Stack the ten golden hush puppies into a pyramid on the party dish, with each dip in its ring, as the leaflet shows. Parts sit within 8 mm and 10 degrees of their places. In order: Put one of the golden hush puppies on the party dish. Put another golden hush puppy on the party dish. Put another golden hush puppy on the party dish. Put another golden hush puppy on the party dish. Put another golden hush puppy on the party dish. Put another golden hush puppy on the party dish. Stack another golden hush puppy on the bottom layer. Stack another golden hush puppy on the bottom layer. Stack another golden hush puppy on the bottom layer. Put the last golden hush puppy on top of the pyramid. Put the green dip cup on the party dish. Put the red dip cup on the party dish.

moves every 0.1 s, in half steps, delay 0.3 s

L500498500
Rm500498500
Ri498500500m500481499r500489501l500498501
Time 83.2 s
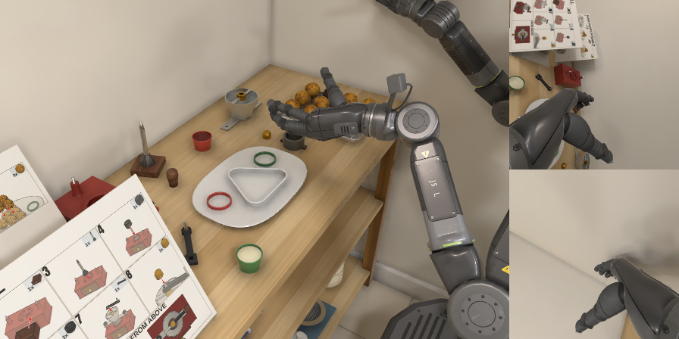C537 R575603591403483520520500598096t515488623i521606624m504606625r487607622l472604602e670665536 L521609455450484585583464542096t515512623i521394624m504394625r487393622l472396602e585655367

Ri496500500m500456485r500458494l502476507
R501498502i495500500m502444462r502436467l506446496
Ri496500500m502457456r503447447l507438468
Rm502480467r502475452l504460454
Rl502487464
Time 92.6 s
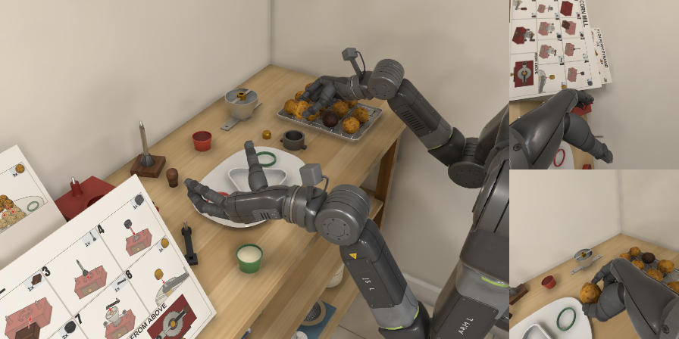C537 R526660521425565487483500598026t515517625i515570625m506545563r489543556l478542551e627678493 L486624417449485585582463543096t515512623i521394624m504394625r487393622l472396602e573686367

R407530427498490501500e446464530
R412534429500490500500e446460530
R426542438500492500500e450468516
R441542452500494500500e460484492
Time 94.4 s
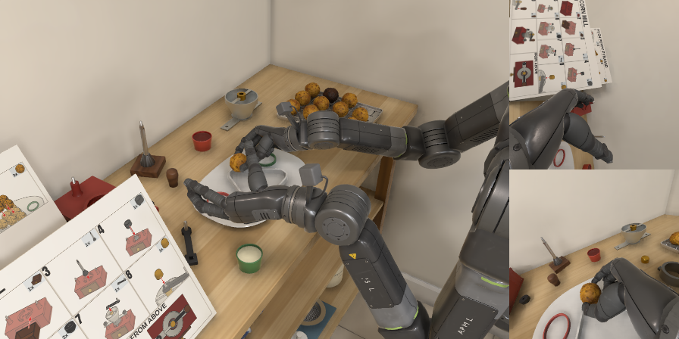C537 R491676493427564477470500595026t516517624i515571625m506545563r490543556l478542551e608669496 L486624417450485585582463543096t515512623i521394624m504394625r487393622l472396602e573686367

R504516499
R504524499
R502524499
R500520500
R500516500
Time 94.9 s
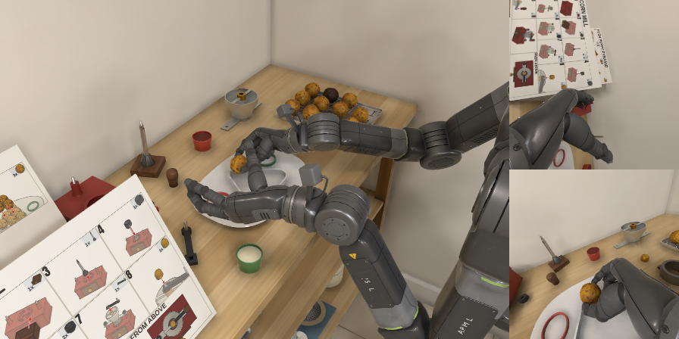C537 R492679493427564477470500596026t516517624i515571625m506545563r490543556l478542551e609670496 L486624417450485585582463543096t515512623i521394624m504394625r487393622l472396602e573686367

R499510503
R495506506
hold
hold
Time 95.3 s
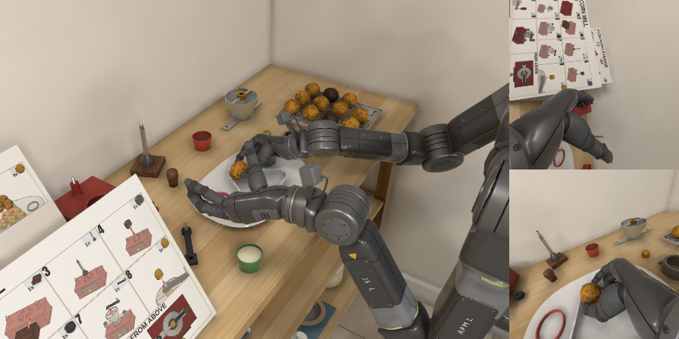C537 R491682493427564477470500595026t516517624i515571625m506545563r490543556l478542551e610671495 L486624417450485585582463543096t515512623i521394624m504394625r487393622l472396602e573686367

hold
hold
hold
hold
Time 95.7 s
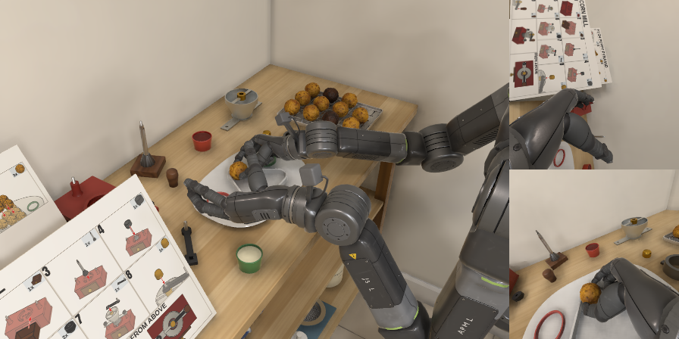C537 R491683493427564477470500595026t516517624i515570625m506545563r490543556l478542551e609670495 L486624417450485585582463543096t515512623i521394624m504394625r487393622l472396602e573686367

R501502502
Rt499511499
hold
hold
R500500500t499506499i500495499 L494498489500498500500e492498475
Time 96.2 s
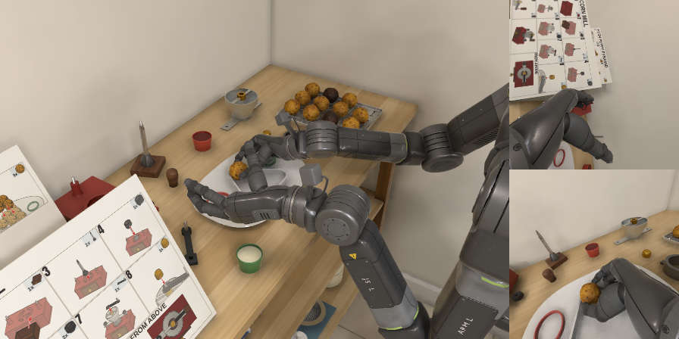C537 R491683493427564477470500595026t517517624i515570625m506545563r490543556l478542551e609670495 L486624417450485585582463543096t515512623i521394624m504394625r487393622l472396602e573686367

R500498500t501500500i500501500 L488498475500496500500e484496450
Rt500499500 L480500452500488500500e480492431
Rt500499500i500502500 L476500436500480500500e488494443
Rt500498500i500502500 L474498426500476500500e497496465
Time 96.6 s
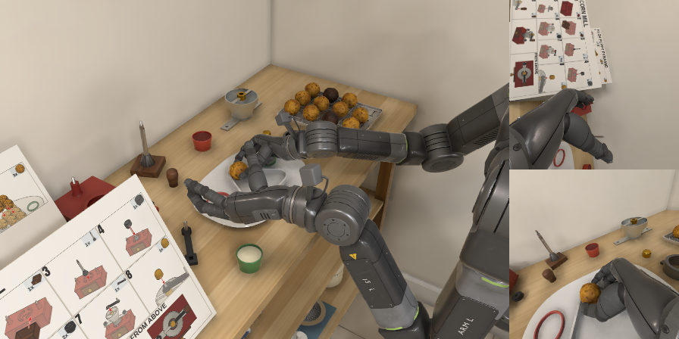C537 R491683493427564477470500595027t516516624i515570625m506545563r490543556l478542551e609670495 L485624415449485585582463543096t515512623i521394624m504394625r487393622l472396602e572685363

Rt500498500i500503500 L476496426500476500500e506498486
R503496501t499492500i500511500m500499504r500498503l501498502 L480498431500476500500e508500491
R503490501t499488500i500515500m500500506r500499503l500499503 L485498440500480500500e508500493
R503476501t499484500i500518500m500500506r500498507l501498505 L489498453500486500500e506500492
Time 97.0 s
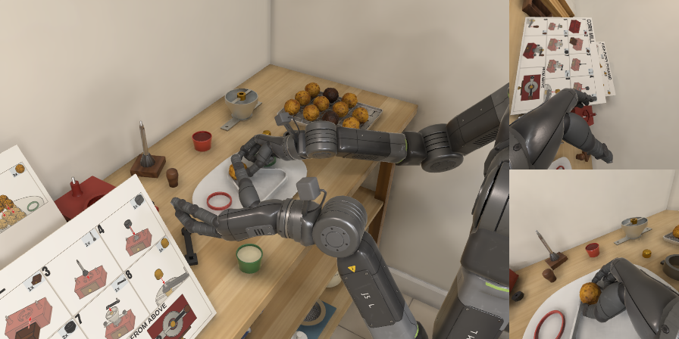C537 R491683493427564477470500595030t517514625i515573626m506545563r490543556l478542551e609670495 L480624402439485578576463553096t515512623i521394624m504394625r487393622l472396602e571684355

R503460503t499484500i500517500m500500506r500500504l500499503 L494496468e503498491
R517442514t499490500m500499505r500499503l501498504e500488525 Le502500493
R538430528500502500500t499497500m500499504r500500502e513488536 L501498496
R562434543500506500500r500500502l501499503e534494542
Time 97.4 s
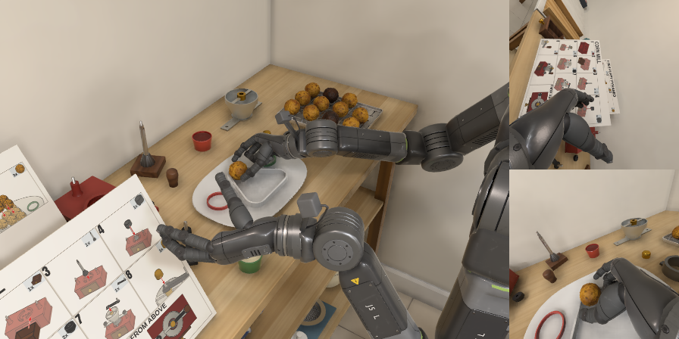C537 R491680493427564477470500596053t516500625i515591626m506545569r490541561l478540555e609670496 L477624391430485570569463562096t515512623i521394624m504394625r487393622l472396602e572684353

R580448554500510500500m500500501r500500502e551500542
R593466563500512500500m500500501r500500502e568504541
R596474566500512500500e576504541
R596484566500512500500r500499501e583500537
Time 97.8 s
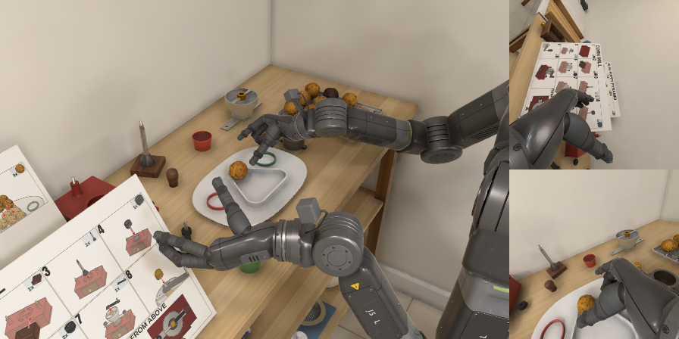C537 R499668499426564479473500596062t515494625i515599626m506544573r490541564l479539559e614668503 L476624389430485570569463562096t515512623i521394624m504394625r487393622l472396602e572684352

R597490568500512500500e587498535
R597494568500512500500e593494534
R597498568500512500500e596490530
R596500566500512500500e601482527
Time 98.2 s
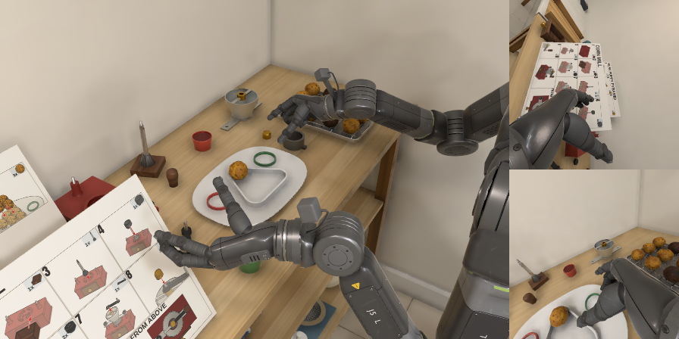C537 R518663512425564485481500598062t515494625i515599626m506544574r490540566l479539559e630668511 L477624389430485570569463562096t515512623i521394624m504394625r487393622l472396602e572684352

R596504566500512500500e604476524
R596506566500512500500
R595508566500512500500
R595510566499512498500
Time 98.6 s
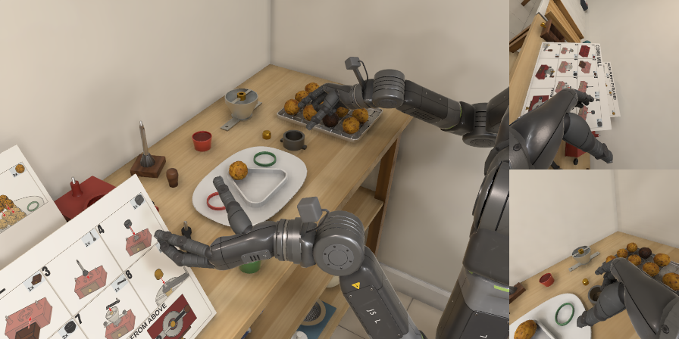C537 R537663526424564492489500599062t515494625i515599626m506544574r490540566l479539559e650665516 L477624389430485570569463562096t515512623i521394624m504394625r487393622l472396602e572684352

R594512565499512498500e605448507
R592518565500512500500e604442503
R590520564502510499500
R579524559502508499500
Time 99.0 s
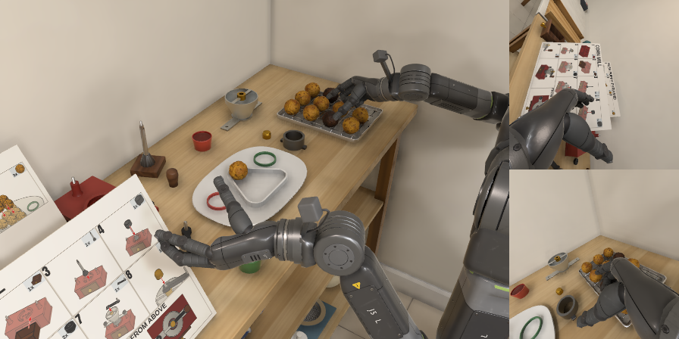C537 R556665539423564498497500600062t515494625i515599626m506544574r490540566l479539559e671658518 L477624390430485570569463562096t515512623i521394624m504394625r487393622l472396602e572684352

R564524549500506500500
R543526535
R524522522
R509514510
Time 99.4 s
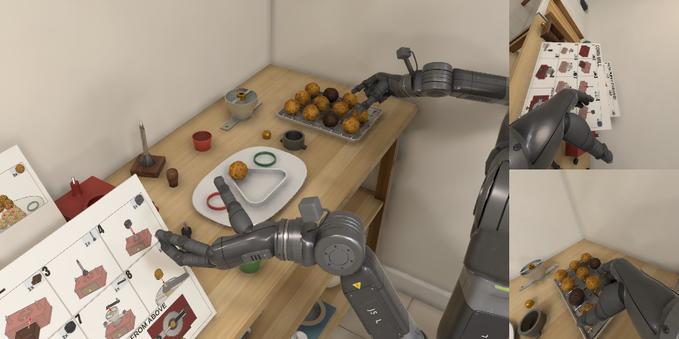C537 R573669551423564503503500600062t515494625i515599626m506544574r490540566l479539559e688648517 L477624390430485570569463562096t515512623i521394624m504394625r487393622l472396602e572684352

hold
hold
hold
hold
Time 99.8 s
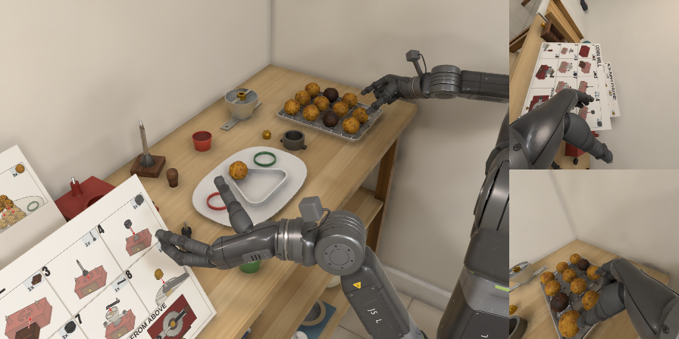C537 R578673555423564503504500600062t515494625i515599626m506544574r490540566l479539559e691647515 L477624390430485570569463562096t515512623i521394624m504394625r487393622l472396602e572684352

hold
R493498498 L496502499
hold
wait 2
R494512500t500503500i500497500e496504499
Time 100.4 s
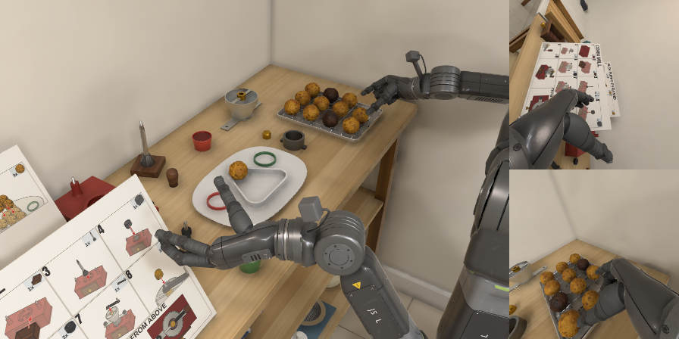C537 R577673555423564503505500600062t515494625i515599626m506544574r490540566l479539559e690647515 L477624390430485570569463562096t515512623i521394624m504394625r487393622l472396602e572684352

R491524499t500509500i500491500e492512496
R487536500t500510500i500489500e489522491
R487540500t500509499i500490499e488528487
R489536499t500509499i500490499
R491526499t500510500i500489500
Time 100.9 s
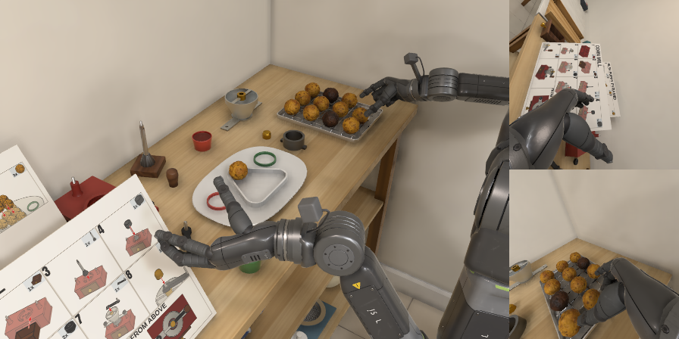C537 R577676555423564503504500600053t515500625i515593626m506544574r490540566l479539559e689650514 L477624389430485570569463562096t515512623i521394624m504394625r487393622l472396602e572684352

Rt500511500i500487500
R498504501t500511500i500488500
Rt500509500i500489500
Rt500501500i500499500
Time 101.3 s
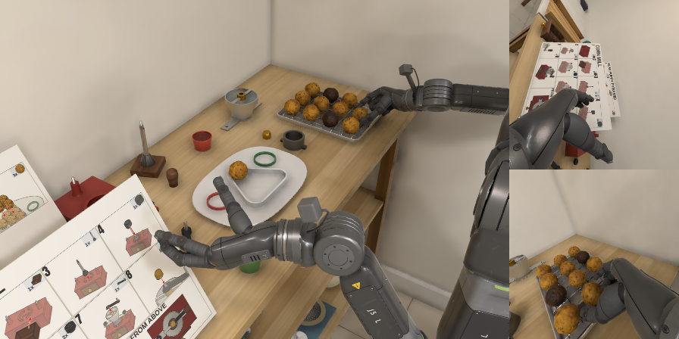C537 R575682555423564503504500600035t515511624i515580625m506544574r490540566l479539559e687654512 L477624389430485570569463562096t515512623i521394624m504394625r487393622l472396602e572684352

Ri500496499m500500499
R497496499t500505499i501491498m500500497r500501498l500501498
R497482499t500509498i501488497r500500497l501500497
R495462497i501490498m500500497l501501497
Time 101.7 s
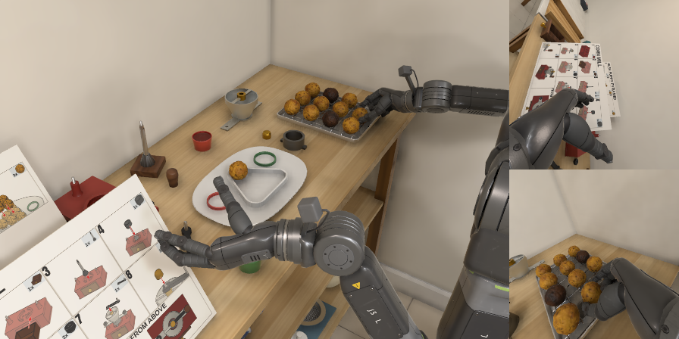C537 R575682555423564503505500600027t515517625i515574626m506544574r490540566l479539559e687653512 L477624389430485570569463562096t515512623i521394624m504394625r487393622l472396602e572684352

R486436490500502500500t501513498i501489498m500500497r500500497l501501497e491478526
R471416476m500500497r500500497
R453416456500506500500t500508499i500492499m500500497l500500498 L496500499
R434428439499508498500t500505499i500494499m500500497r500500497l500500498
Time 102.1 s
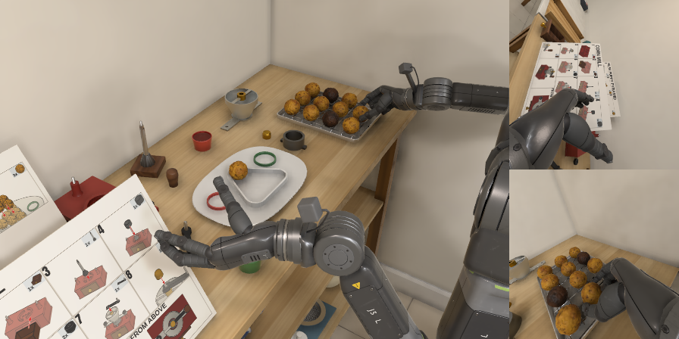C537 R575678555423564504505500600023t515518624i516570625m506544571r490540563l479539556e687651515 L477624390430485570569463562096t515512623i521394624m504394625r487393622l472396602e572684352

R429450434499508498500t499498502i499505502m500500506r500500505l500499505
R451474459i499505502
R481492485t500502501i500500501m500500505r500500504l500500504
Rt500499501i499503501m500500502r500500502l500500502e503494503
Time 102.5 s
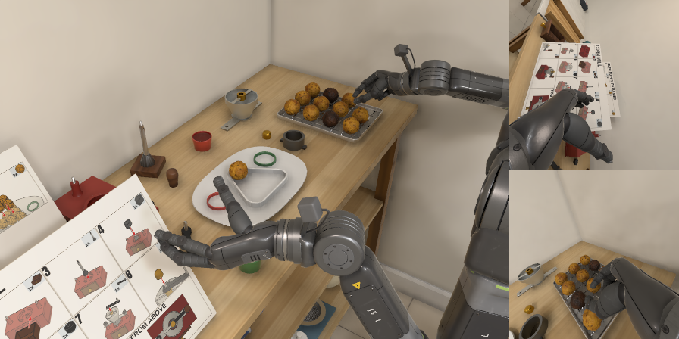C537 R565663546424564507509500600005t516531622i516558623m506544567r490540560l479540554e672657519 L477624389430485570569463562096t515512623i521394624m504394625r487393622l472396602e572684352

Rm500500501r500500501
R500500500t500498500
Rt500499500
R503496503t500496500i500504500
